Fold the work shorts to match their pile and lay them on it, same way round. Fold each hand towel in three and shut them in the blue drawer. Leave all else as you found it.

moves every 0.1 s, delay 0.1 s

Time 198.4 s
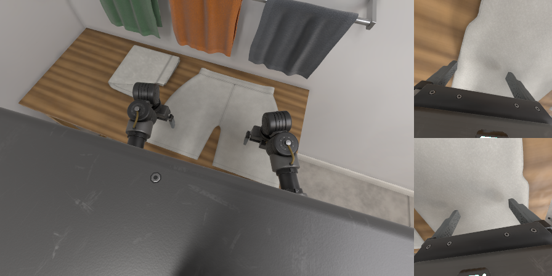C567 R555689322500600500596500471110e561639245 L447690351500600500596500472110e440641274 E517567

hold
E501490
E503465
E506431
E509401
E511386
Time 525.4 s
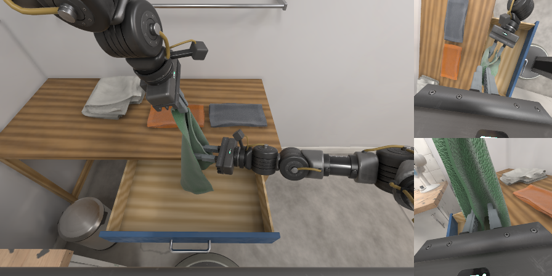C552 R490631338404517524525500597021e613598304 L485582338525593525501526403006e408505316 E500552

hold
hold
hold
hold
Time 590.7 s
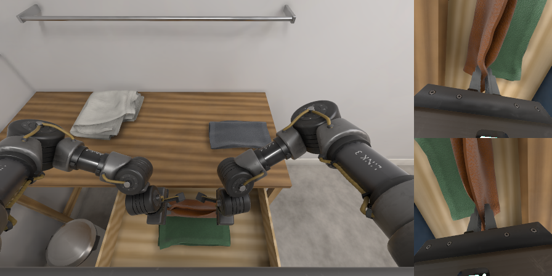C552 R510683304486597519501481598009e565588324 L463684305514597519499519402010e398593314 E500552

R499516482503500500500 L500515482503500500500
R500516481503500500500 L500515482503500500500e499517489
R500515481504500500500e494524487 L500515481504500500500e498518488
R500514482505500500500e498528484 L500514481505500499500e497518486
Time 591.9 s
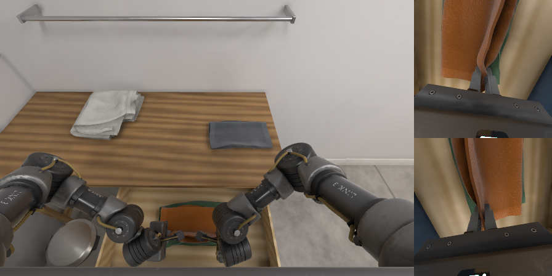C552 R510697287486594531501469595009e560609312 L463697288514594530500530405010e397608304 E500552

hold
R500499498500500500540 L501498497501500500540e498502498
R500498496500500500540 L501497495501500500540e496504495
R500498497500500500540 L500498496501500500540e496503496
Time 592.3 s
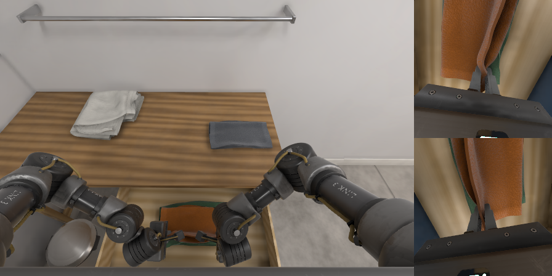C552 R510697287486594530501470595020e560610312 L463697287514594530499531405015e396608302 E500552

R499499498501500500528 L500498499501500500533
R500500500
R500499500 L501499500500500500506
R501494500499500500500 L501494500
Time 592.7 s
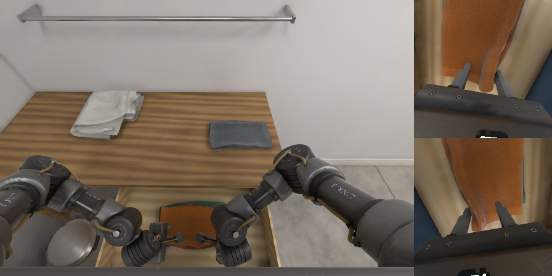C552 R510696286486594531501469595055e560610311 L463696287514594531499532405056e396609302 E500552

R501488500 L500489500499500500500
R501485500e492494504 L499486499
R501485500500500499504e486492506 L499485499499500500503
R500485500e484489508 L499485499
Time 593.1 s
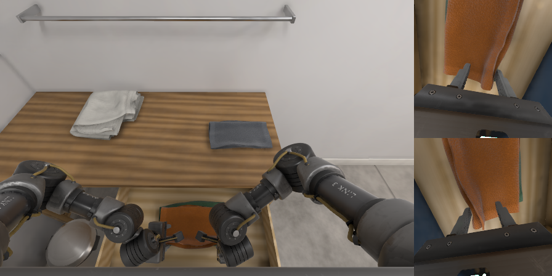C552 R510691286486594530501470595055e557608313 L463691286514594530499531405059e394611298 E500552

R501485500499500500505e484486508 L498485501
R501485500e484484509 L499485500499500500500
R502486501e484484508 L499486501
R501491500 L499491502500500501500
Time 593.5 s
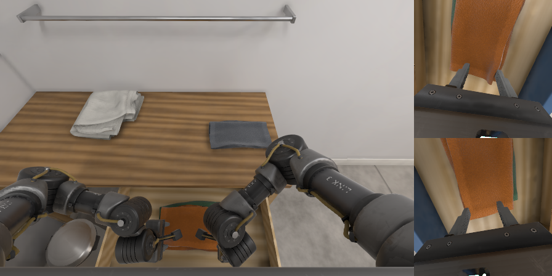C552 R510685286486595529501471596060e551602316 L463685286515595529500529404059e399613300 E500552

R500497500
hold
hold
hold
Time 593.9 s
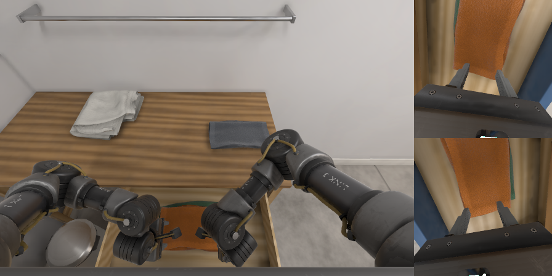C552 R510684287486595529501471596060e550601317 L463684287514595529499530404059e403613302 E500552

R501491503499500500500e494487507 L501492503499500500503e518481524
R502481506498500500503e488471514 L501482507499500500504e534462543
R504470513498500500500e487453522 L503470514498500500500e542446552
R507466517497500500505e493443524 L503465518496500501500e534440545
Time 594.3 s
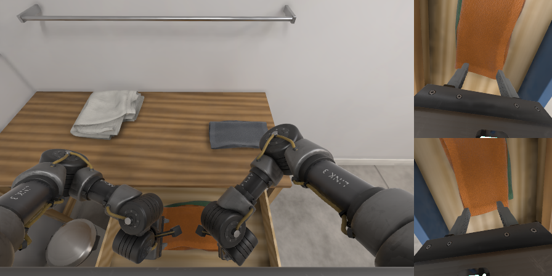C552 R511679288486595528501472596060e547591321 L463679288515595528499529404063e413601315 E500552

R509467520496500499500e503440523 L504467521496500501500e518440536
R510472521496500499500e519450518 L505473522496500500503e504445524
R512478525497500499500e534463515 L510478525497500500500
R515482528497500499500 L514481528497500499500
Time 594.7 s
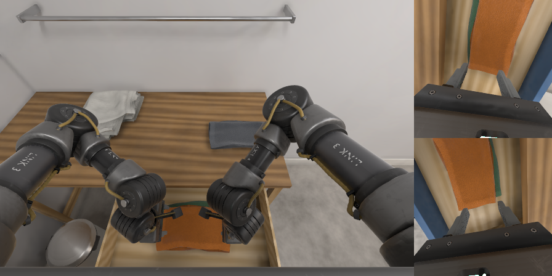C552 R515667296487596524500476597065e552571329 L465667297514596524500524403066e417579326 E500552

R519485532 L519484531497500499500
R522486534498500499503 L521485534497500499500
R524487535498500499500 L523487536498501499500
R525488537497500499504 L525489536498501499503
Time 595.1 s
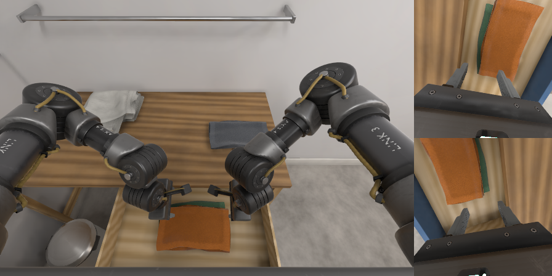C552 R522661309488597521500479598065e573562331 L472661309515597520500520402066e414571327 E500552

R526491538497501499500 L527490537498500499500
R526493538498501498500e539483493 L527492537498500499504e512488505
R526494538498500498500e533485493 L527494538498500499500e513489505
R524496537498500499500e529488492 L525496537498500499500e514493504
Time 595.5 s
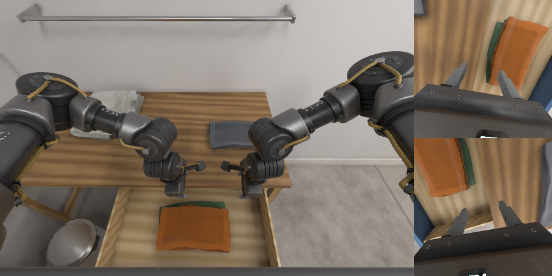C552 R532657324491598517500483598069e590556329 L483657325516597517499517402070e418567329 E500552

R523499535498500499500 L524498535498500499500e515498503
R523500535 L523499535499500499500e516497503
R522501535499501498500 L523501535499500499500
R522501535 L522502535500500499500
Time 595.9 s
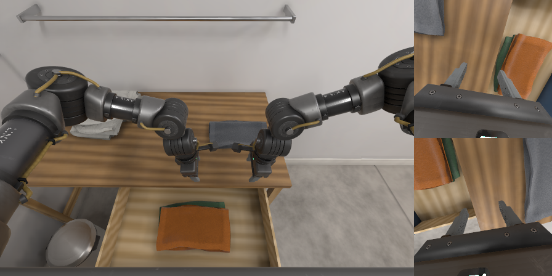C552 R542656339492599515500485599069e598553326 L493656339518597514499515401070e425565331 E500552

R522502535 L523503535500500499500
R522503535500500499500 L523503535500500498500
R523505535499500498500 L523504535499500498500
R522506535e496501502 L523505535
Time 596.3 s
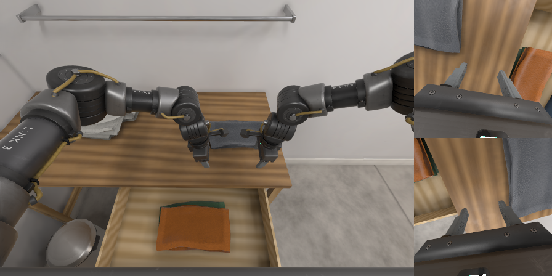C552 R550657353494599514500486599069e601553325 L502658353519597513499514401070e435567331 E500552

R522507535499500498500 L523507535
R521508535 L523509534500500499500
R518508529 L519508528
R514507521e498514501 L514506521
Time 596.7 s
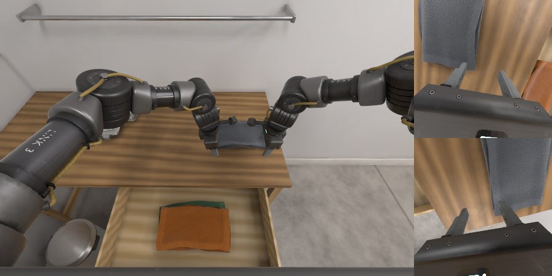C552 R559660367496599512500488599069e599555326 L511660367521597512499512401070e450569329 E500552

R507503511500500499500e500512499 L507503512500500500500
Re500505499
hold
R499500499
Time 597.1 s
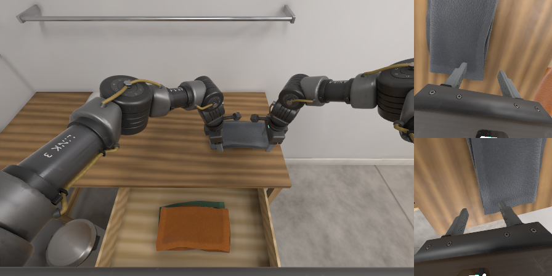C552 R562662371497599512500488599069e598558325 L514662371521597511499512401070e455570328 E500552

hold
hold
R500505507 L500506505
R498511513 L499511509500499501500
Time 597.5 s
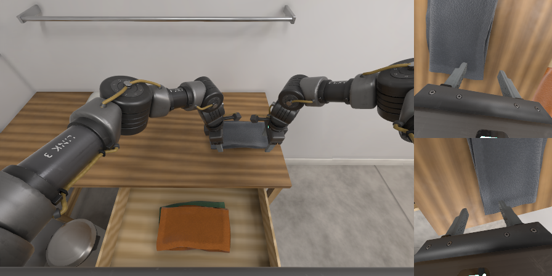C552 R562663371497599512500488599069e598559326 L514663371521597512499512401070e456571327 E500552

R497516514500501501500 L499516510
R498517511 L499517510500499501500
R499519508 L500520507500500501500
R500519505 L501518504
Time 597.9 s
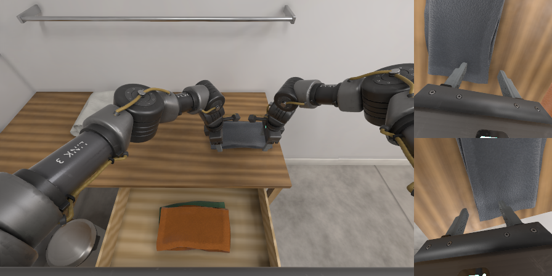C552 R561669376496599512501488599069e593565327 L513669375520597511500512401070e465576323 E500552

R500512502 L501512502
R500505500
hold
hold
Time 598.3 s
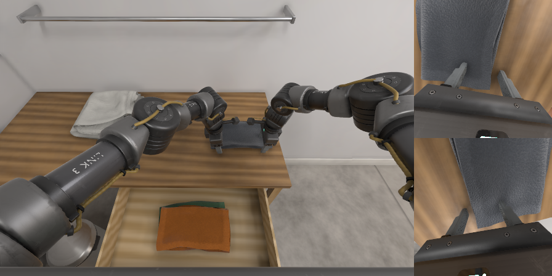C552 R561673377496599512501488599069e591568327 L514673376519597511500512401070e469579321 E500552

R500500500499500500500 L499501500
R500502501499500499500 L499502500499500500500
L500503500
R500503500 L500503500
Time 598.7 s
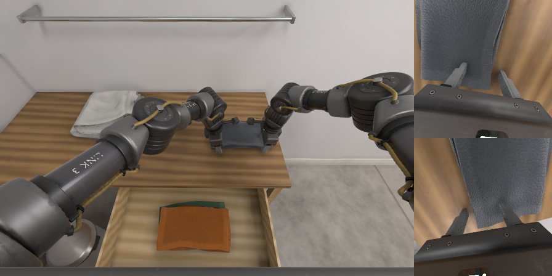C552 R561674377497599511501489599069e590568327 L513674376519597511500511401070e471580320 E500552

R500503500 L500503500
hold
R500503500
L500504500
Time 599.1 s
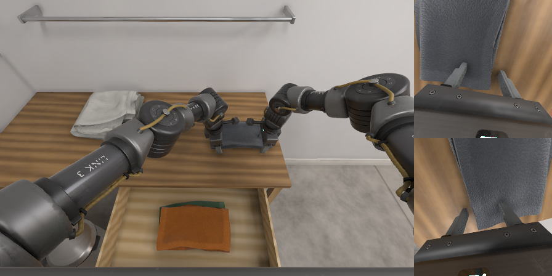C552 R561674378497599512501488599069e590568328 L514674377519598511500511401070e472580320 E500552

R500503500499499500496 L500504500500500500496
R500504501500499500500 L500504501
R500504503500500500492 L500503502501500500491
R500504504501500500500 L500503503
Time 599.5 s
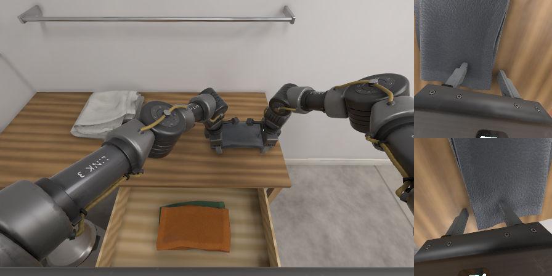C552 R561674378497599512500488599061e590569328 L514674377519597511500512401061e472581320 E500552

R500503503501500500495 L500504503501500500495
R500504504 L500504504
R500504504500500500493 L500504503501500500493
R500504505501500500500 L500504504
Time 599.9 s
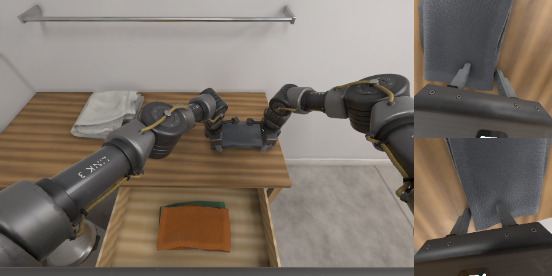C552 R561674379497599514501486599050e589569328 L514674379519597513499513401050e473581319 E500552

R500504503501500500497 L500504503501500500497
R501504504501500501500 L500504504
R501504503501500501494 L500504503502500500494
R501505505501500500500 L500504504502500500500
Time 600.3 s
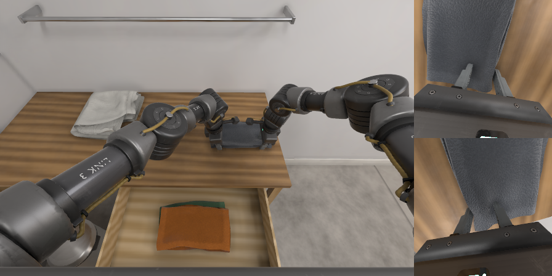C552 R561674381497599516501484599041e590569328 L514674380519597515499515401041e473581319 E500552

R500504504501500500496 L500504504502500500496
R500504505502500500500 L500505504502500500500
R501505504502500500495 L500505504502500500494
R501505504502500500500 L500504505503500500500
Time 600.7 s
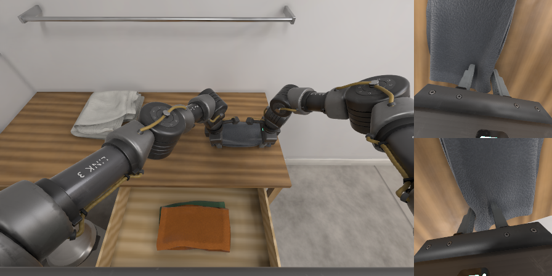C552 R561674382497598519501481598032e591569328 L514674381519597518499518402031e471581320 E500552

R501504503503500500495 L500504504503500500496
R501505504503500500500 L500504504503500500500
R501504504502500500496 L500504503502500500495
R501505505502500500500 L500505504502500500500
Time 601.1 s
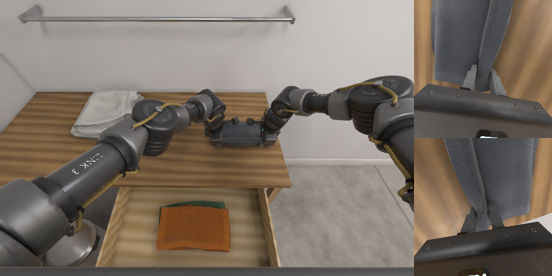C552 R561674383497597523501477597024e592569327 L514674382519596522499523403023e468581322 E500552

R501505505501500500490 L500504505501500500490
R501505507500500500490 L500505509501500500490
R501505506499500500492 L499505508500500500491
R501505505499500500492 L499504505500499500491
